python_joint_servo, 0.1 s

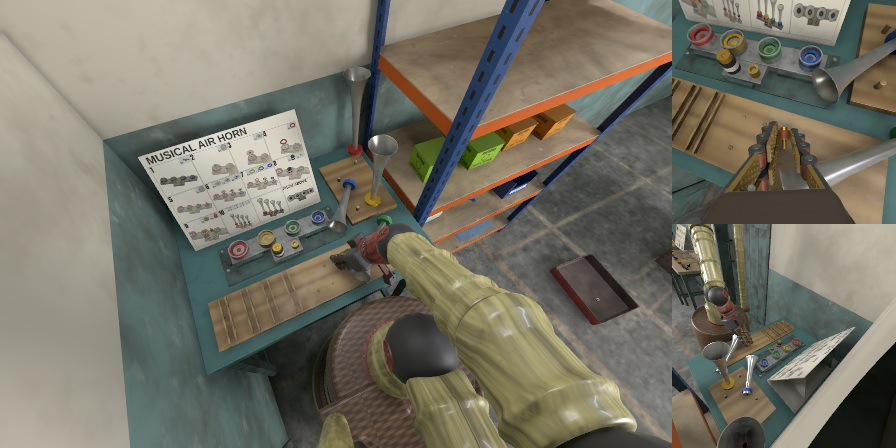R joints 13 -62 66 131 40 30 -69, 321 27 50, 41 24 -88, 40 -91 -6, 19. Torso joints 99. Camera 33 166 775, 47 -20 -86, -39 -92 0
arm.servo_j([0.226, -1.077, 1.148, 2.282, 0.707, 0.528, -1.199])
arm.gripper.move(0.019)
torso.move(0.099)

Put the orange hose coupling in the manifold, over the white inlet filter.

arm.servo_j([0.225, -1.073, 1.137, 2.281, 0.699, 0.535, -1.190])
arm.gripper.move(0.010)
